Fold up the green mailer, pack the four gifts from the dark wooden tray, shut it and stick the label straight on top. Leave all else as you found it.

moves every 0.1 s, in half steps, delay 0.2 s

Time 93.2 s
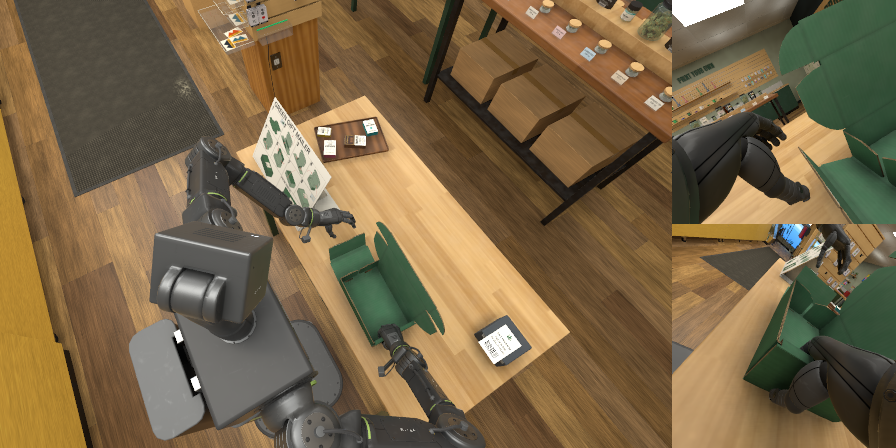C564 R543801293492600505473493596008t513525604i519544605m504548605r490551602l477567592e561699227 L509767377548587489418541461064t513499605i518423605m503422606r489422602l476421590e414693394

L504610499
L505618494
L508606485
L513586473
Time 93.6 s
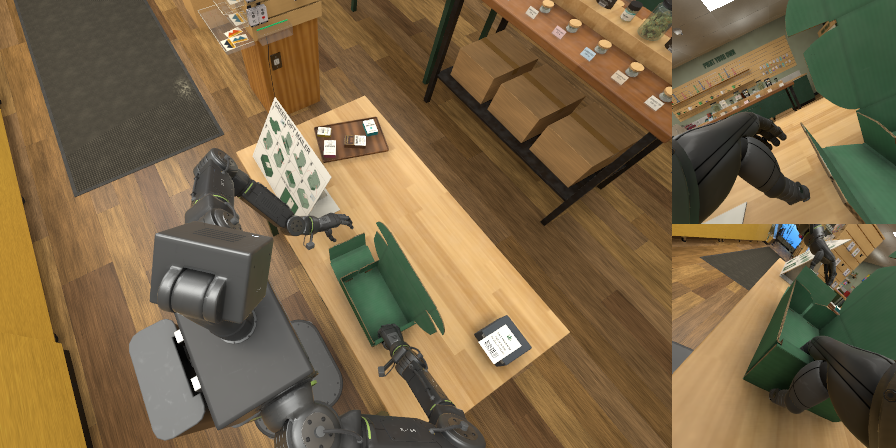C564 R543801293492600505473493596008t513525604i519544605m504548605r490551602l477567592e561699227 L509781380550586493424540448064t513499605i518423605m503422606r489422602l476421590e418702390

L520552456
L527520444e528532483
L529490443
L529470450502500501500
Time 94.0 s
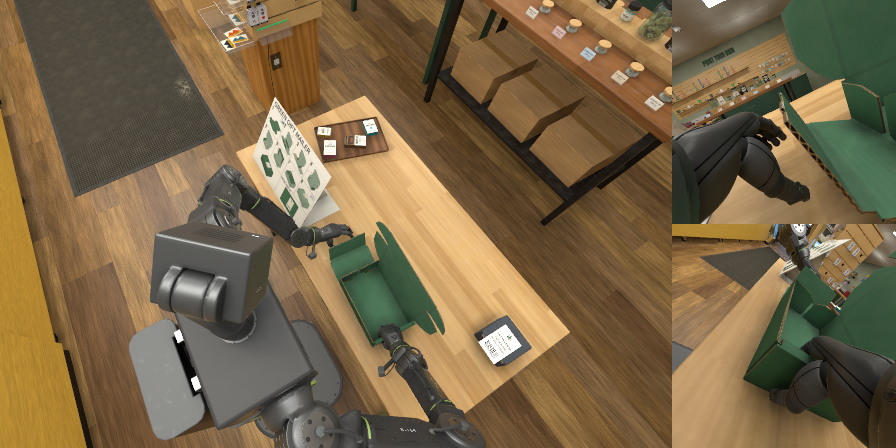C564 R543801293492600505473493596008t513525604i519544605m504548605r490551602l477567592e561699227 L510795376551586493425540448064t513499605i518423605m503422606r489422602l476421590e423713385

L526458455505504503500
L524454455508508506500
L525456453511514507500
L528460448516518510500
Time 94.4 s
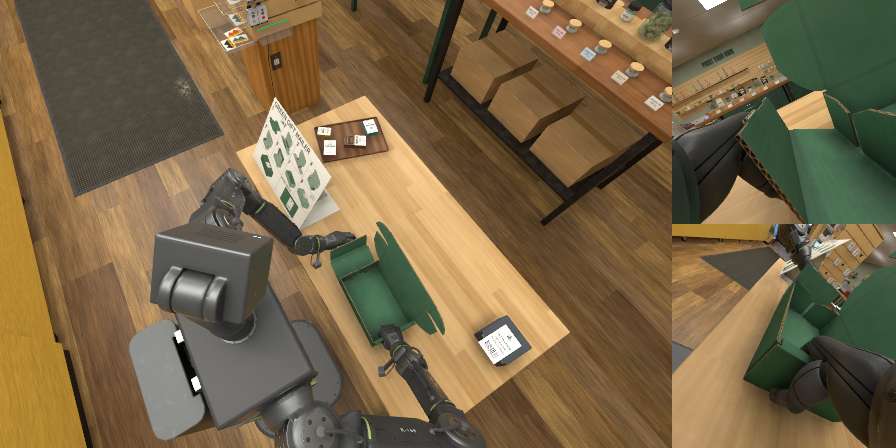C564 R543801293492600505473493596008t513525604i519544605m504548605r490551602l477567592e561699227 L514792368550586494424541449064t513499605i518423605m503422606r489422602l476421590e426714384

L531466443517522509500
L532472440520526511500
L530480439522532510500
L528486441523536508500i502503501
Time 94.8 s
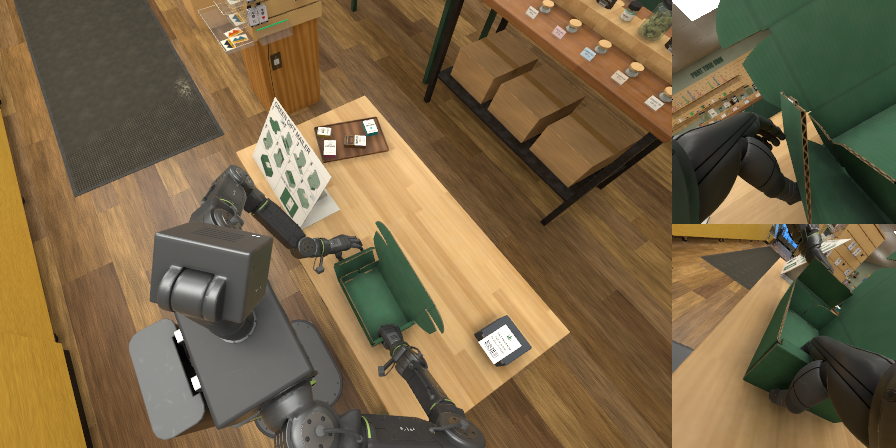C564 R543801293492600505472493596008t512525604i518544605m504547605r490550602l477567592e561699227 L518786361546589497419541458064t513499605i517421605m503422606r489422602l476421590e428713386

L520490448521544506500
L513496459516552504500i502504501
L507498467513558502500i501504501
L502500472513562500500
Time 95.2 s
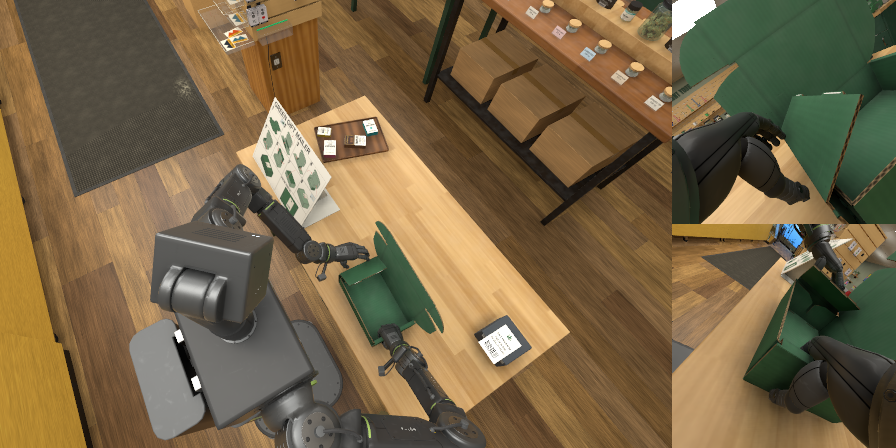C564 R543801293492600504472494596008t513525604i518544605m504547605r490550602l477567592e561698227 L522783352542591499411541479065t513499605i518421605m503422606r489422602l476421590e432713387

L501502475511562501500
L497502478509562502500i501503500
L496502480505564503500
L497502482503564503500
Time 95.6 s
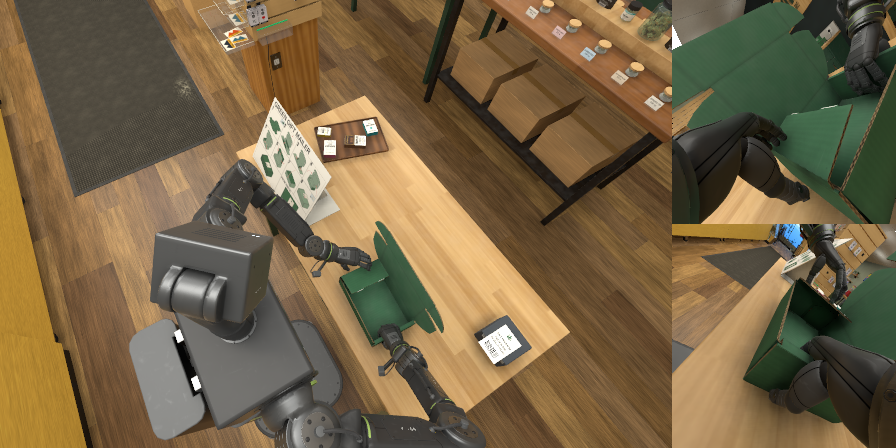C564 R543801293492600504472494596008t512525604i518544605m504547605r490550602l477567592e561698227 L522783347540591493409541511064t513499605i518423606m503422606r489422602l476421590e434710389

L493504483502564506500
L492506486502562508500i500499500
L490504488502562506500
L492502488501562504500i499499500
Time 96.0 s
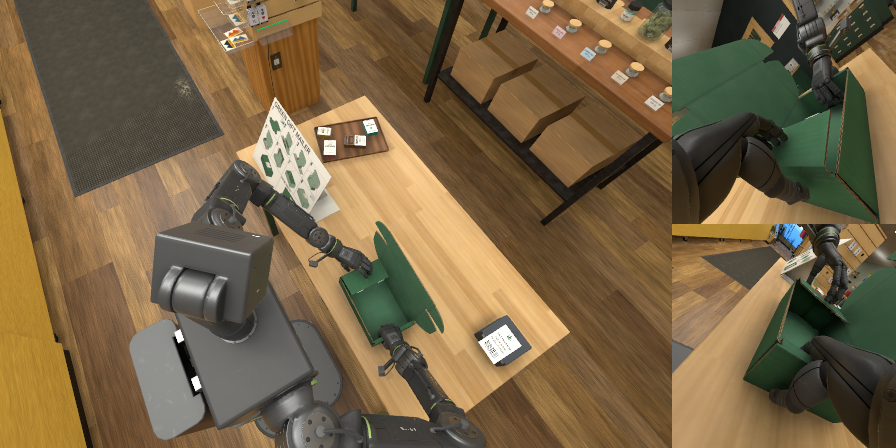C564 R543801293492600505472493596008t513525604i518544605m504547605r490550602l477567592e561698227 L521783344536592482419540542063t513499605i519425606m503422606r489422602l476421590e431712387

L495500489501548504500
L499500490501530502500
Li500499500
hold
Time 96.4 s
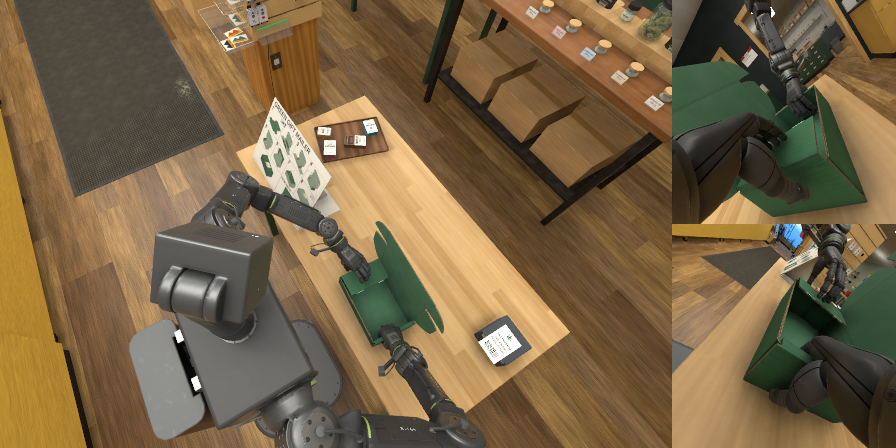C564 R543801293492600505472493596008t513525604i518544605m504547605r490550602l477567592e561698227 L519783342526593473436537567064t513499605i518423606m503422605r489422602l476421590e432717384

Lm501501500
hold
hold
hold
hold
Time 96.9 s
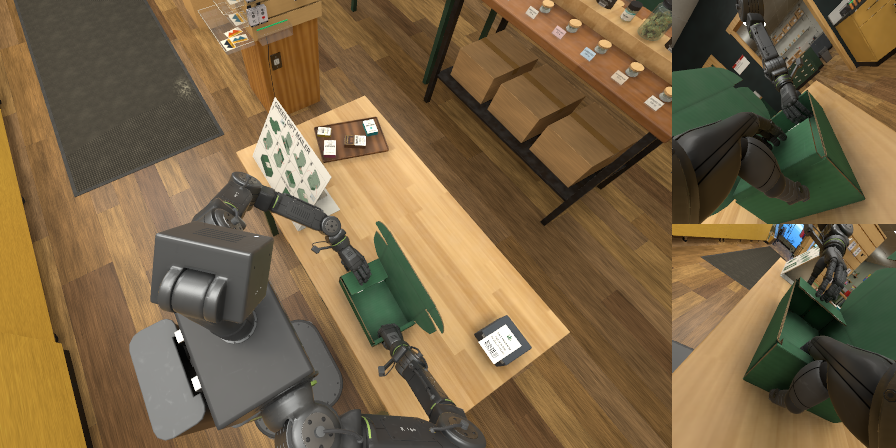C564 R543801293492600505472493596008t512525604i518544605m504547605r490550602l477567592e561698227 L519783342524593472439537570064t513499605i518423606m504422605r489422602l476421590e433717383

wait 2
L504508493506504507500t500496500i500503500m500505500r500504500l500504501
L507516489514506512500
L509522489520508517500t500496500i500503500r500504500l500504501
L509526489522508518500t500496500i500504500m500505500r500504500l500506500
L506526492522506516500t500496500m499500500r500504500l500506500e545484510
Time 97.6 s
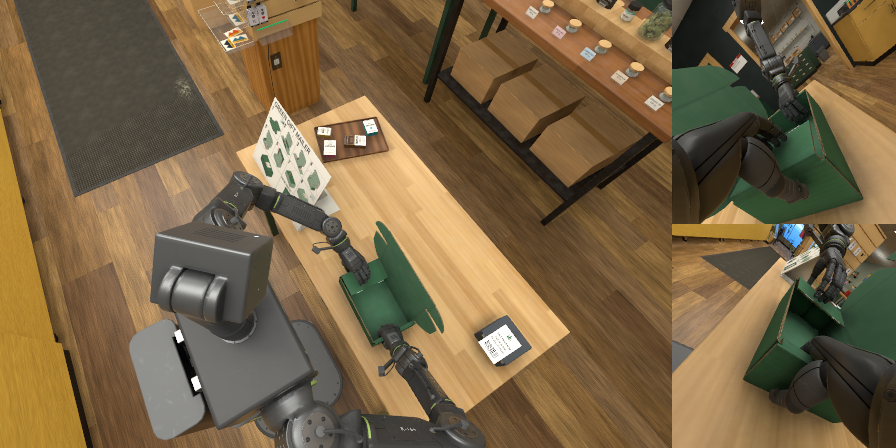C564 R543801293492600505472493596008t512525604i518544605m504547605r490550602l477567592e561698227 L519784341521594474440534572059t513497605i518425606m504425605r489425602l477425591e435717384

L505526496519504515500t500501500i500504500m500499500r500505500l500505500
L502526499519502515500i500504500r500505500l500506500
L501528502519502513500i500504500r500500499l500506500
L499526502516500512500i500504500r500499500l500506500
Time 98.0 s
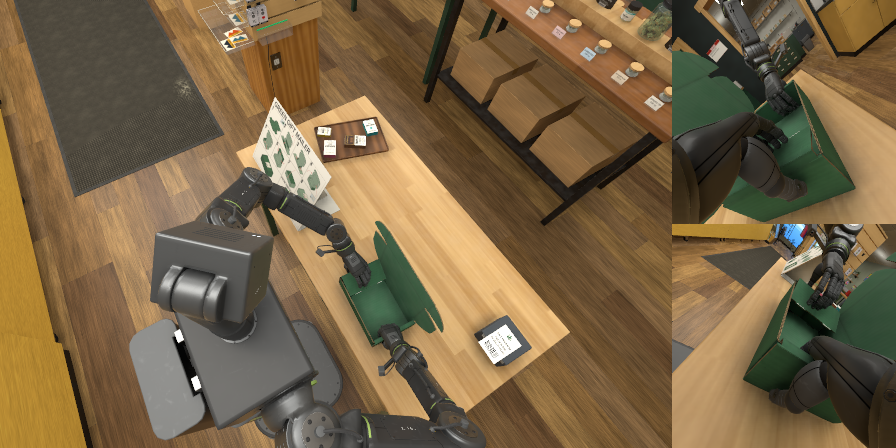C564 R543801293492600504472494596008t512525604i518544605m504547605r490550602l477567592e561698228 L520788340512598484440520577054t513495605i518429606m503427605r489429602l477431592e441714385

L499524504514500511500i500505500l500506500
L497522505513500509500t500497500i500501500m500501500r500501500l500496500
L498520507511500509500t500492500i500503500m500502500r500501500
L496520507511500507500
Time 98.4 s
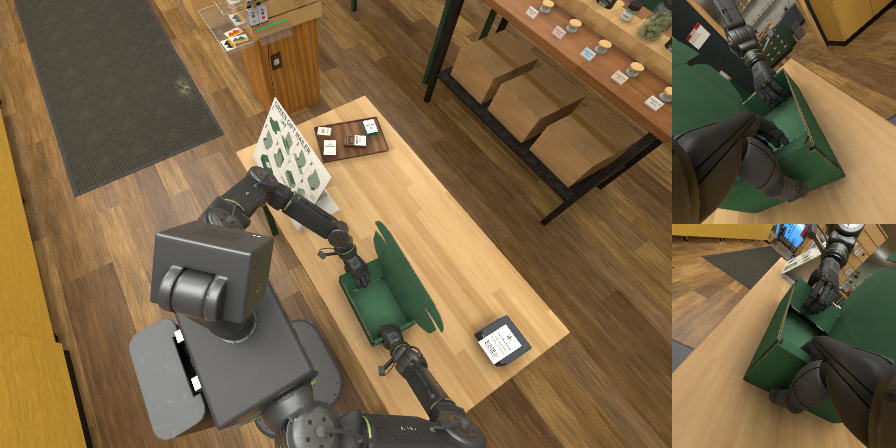C564 R543801293492600504472494596008t512525604i518544605m504547605r490550602l477567592e561698228 L519792341505600492439509579054t513496605i518433606m504426605r489429602l476438592e445714385

L496516507508500506500t500492500i500504500m500504500r500501500l501500500
L495514506506500505500t500494499i500506499m500505499l500501500
L495512506506500505500t500494499i500506499m500505500l500501500
L495512506t500495499i500507499m500505500r500501500
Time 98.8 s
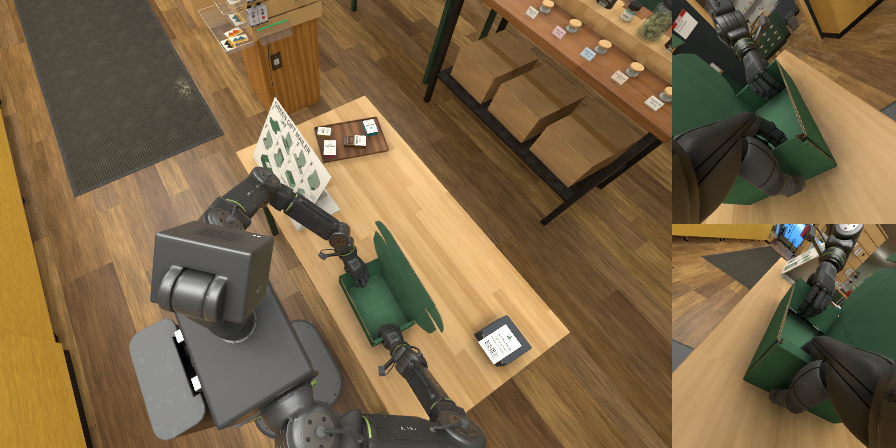C564 R543801293492600504472494596008t512525604i518544605m504547605r490550602l477567592e561698228 L518795343501600498439502579044t513488605i518434606m504428605r489430602l477433592e447714385

L495510506t500496499m500504500l500501500
L495508506t500496500i500506500m500504500r500501500
L495508506498500501500t500495500i500507500m500504500r500501500
L500514506492500502500t500494500i500507499r500501500l500501500
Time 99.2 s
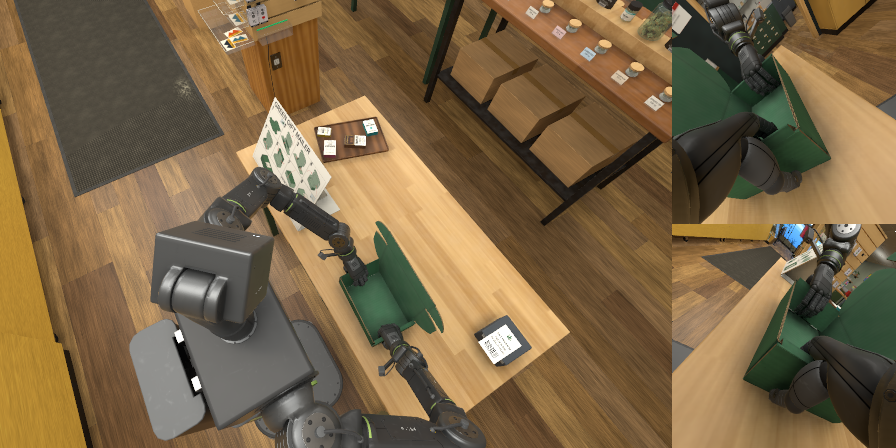C564 R543801293492600504472494596008t512525604i518544605m504547605r490550602l477567592e561698228 L517797344499600500439500579033t513482604i518439605m504434605r489431602l477434592e447714385

L502518506487500504500t500493499i500509499m500505500r500502500
L504522505483500505500t501492498i500510498m500505499l500501500
L503524503485500505500t501493498i500509498m500505499r500502500l500501500
L502528506t501493498i500509498m500504499r500502500
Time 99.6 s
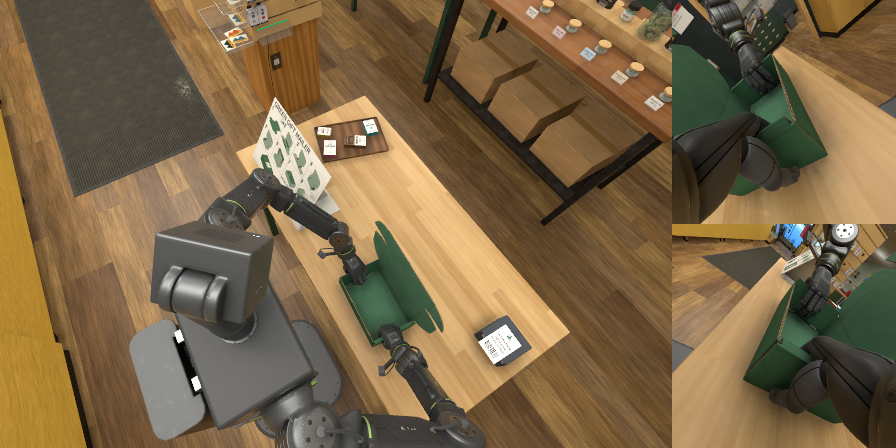C564 R543801293492600504472494596008t512525604i518544605m504547605r490550602l477567592e561698228 L517798345499600497439502579023t513476603i518443605m504438605r489432602l477435592e447715384

L500534506l500501500
L500538506r500502500
R502516493499504511500 L498542507l501501500e512518484
L498542507m500501500r500502500e512518484
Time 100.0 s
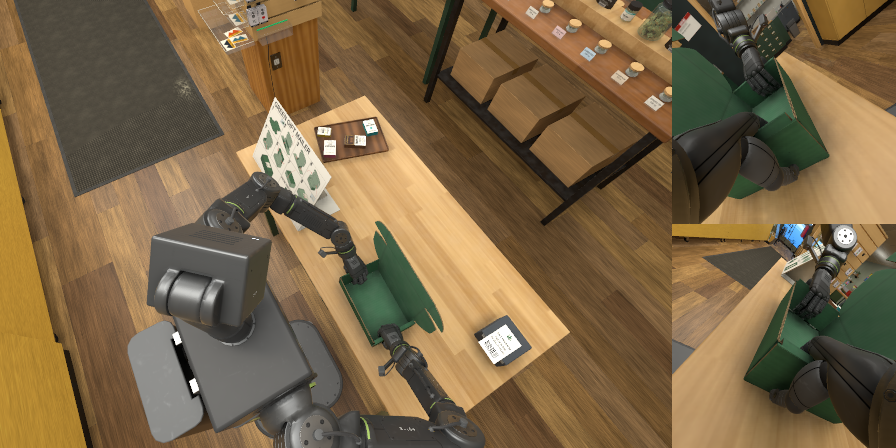C564 R542801293492600504472494596008t512525604i518544605m504547605r490550602l477567592e561698229 L518799344500600493440506580017t514475603i518448605m504443604r489435602l476436592e447716383

Lt500491498l502501500e512518484
L496540507489496514500i499503499r500502500
hold
Lr500502500
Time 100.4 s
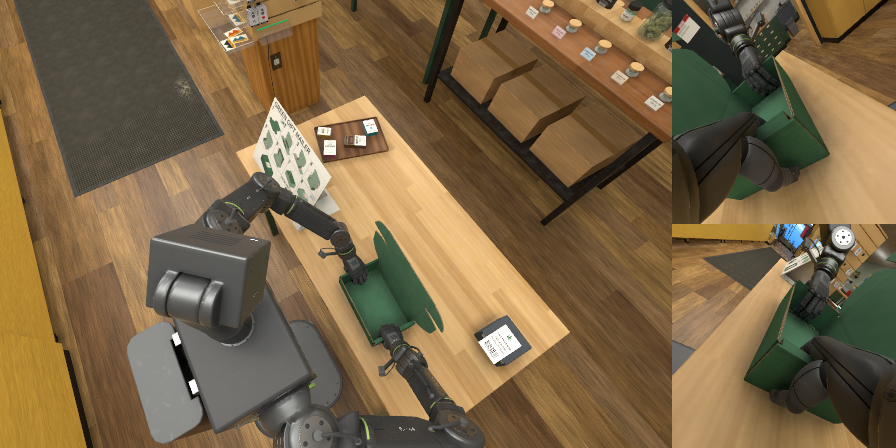C564 R542801293491600504472494596008t512525604i518544605m504547605r490550602l476567592e561698229 L518800344502600494440506580016t513477603i518451604m504444604r489436602l475438592e448716383

hold
Lr500502500
hold
Lr500502500
hold
L493530506t501492498l501500500
Lt500497500i500501500r500499500
Lt500501500i500499500m500499500l500499500
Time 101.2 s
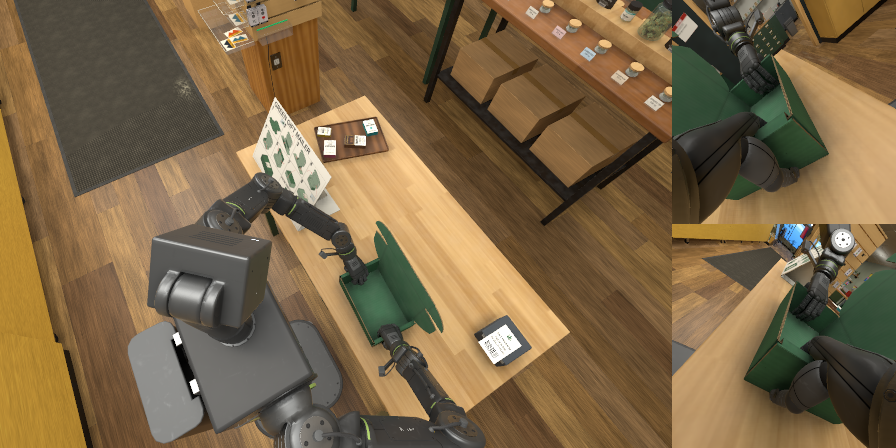C564 R542801293491600504472494596008t512525604i518544605m504547605r490550602l476567592e561698229 L518801344501600494441505580017t512478604i517451604m504445604r490441602l475439592e448717383

L495532504t500501500i500498500m500498500r500497500l501498500
Lt500501500i500497500m500497500r500497500l501497500
L495532504t501501500m500498500
L493534504r500501500l502500500
L492534502l502501500
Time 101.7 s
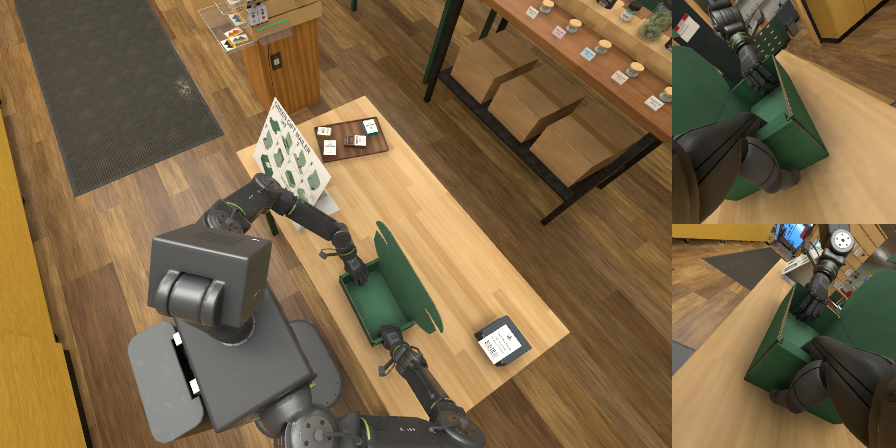C564 R542801293491600504472494596008t512525604i518544605m504547605r490550602l476567592e561698229 L518801344502600494440506580022t512481604i517449604m504443604r489438602l473437592e448717383

L492534502
L494536502
Lt501499499l502500500
Lt501498499
L492536502
hold
Lt501497500
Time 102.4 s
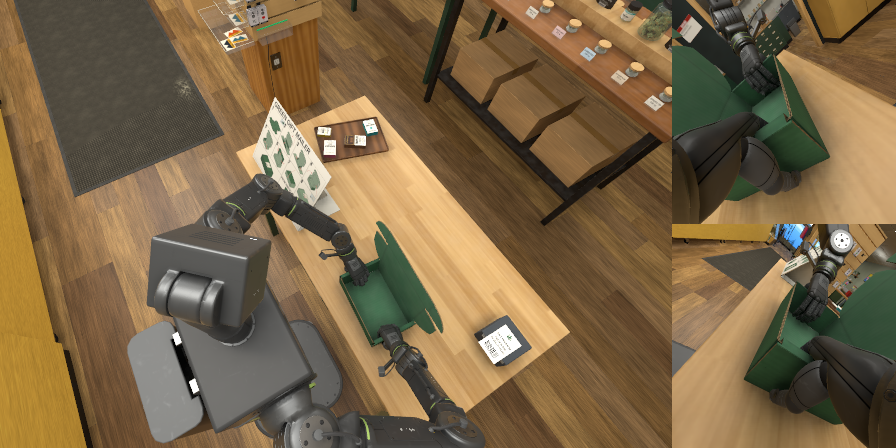C564 R542801292491600504472493596008t512525604i518544605m504547605r490550602l476567592e561698229 L519801343503600493440507579024t512482603i517448604m504442604r490439602l473438592e448717382

hold
Lt501496500
hold
hold
L492536502
Lt501496499
L492538500t501495499
hold
hold
hold
L492538500t502494500
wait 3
L492540500t502493499
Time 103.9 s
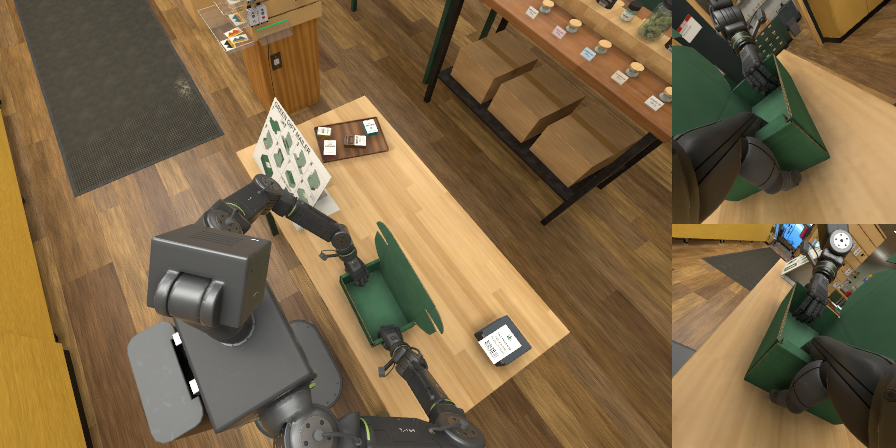C564 R542801292491600504472493596008t512525604i518544605m504547605r490550602l476567592e561698228 L519801343503600493440507580024t512482604i517448604m504442604r490439602l473438592e448718382

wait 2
R505504503500500500500 L505504503500500500500t502491498i500501500m500501500r500501500l503501500
hold
L505504503
Lt500492498
Lt499491498
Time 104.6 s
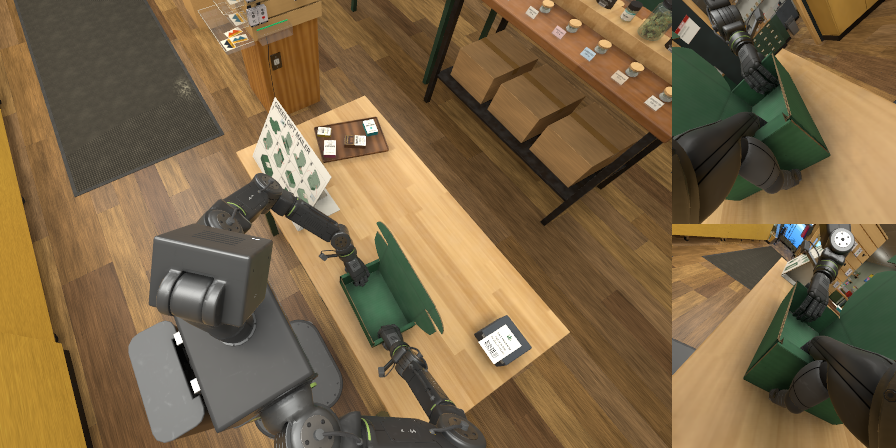C564 R543801292493600504472494596008t513525604i519544605m504547605r490550602l477567592e561698227 L519801344504600496440506580022t514481604i517449604m504443604r490440602l474439592e448717383

R500504500499502504500 Lt499498500i500500501m500501501r500504500l502505500
R504506499500504506500 L501502498t498501500i500501501m500503501r500505500l502506500
R505510496498506509500 L502500499t499501501r500505500l502506500
R507512496498506509500 L500498500495498506500i500503500m500504500r500505500l501505500
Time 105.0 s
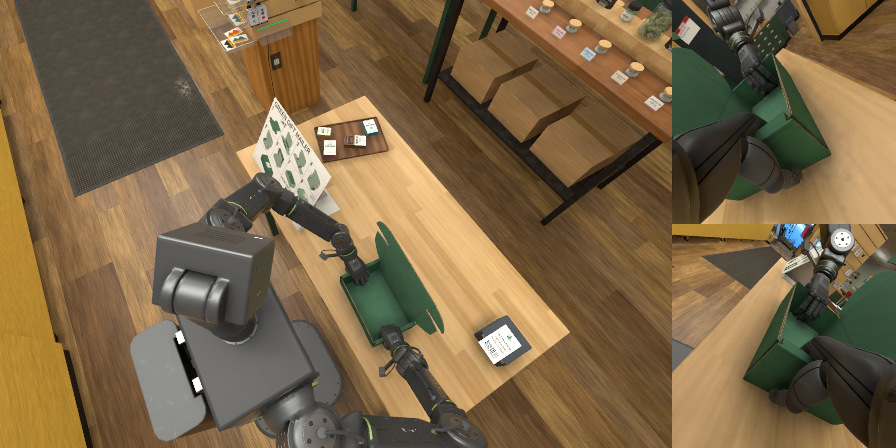C564 R543801292493600504472494596008t513525604i519544605m504547605r490550602l477567592e561698227 L520801344504600495440506580022t514481604i517449604m504443604r490441602l475440592e448717383

R508512493498506509500 L499498502493498506500i500504500m500504500r500505500l501500500
L497500505492498509500m500504500r500505500
L498502507491498511500i500504500m500504500r500505500
L498504509489498512500i500505500m500505500r500500499
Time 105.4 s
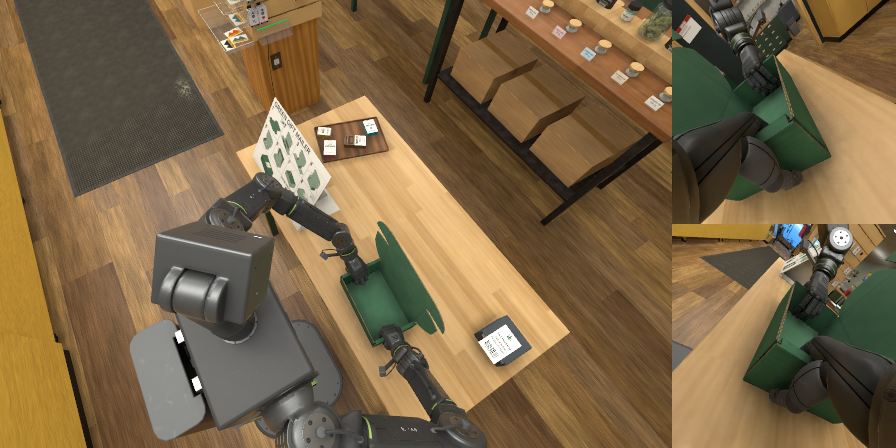C564 R543801292491600504473493596008t512525604i519544605m504547605r490550602l477567592e561698227 L520800344503600494440507580020t513482605i517452605m504447605r490447602l476445592e448717383

L497504511489498512500r500499499
Li500501500m500505500
Lt500494499i500502499m500500499
Lt500486497i500506497m500502498r500501500l500501500
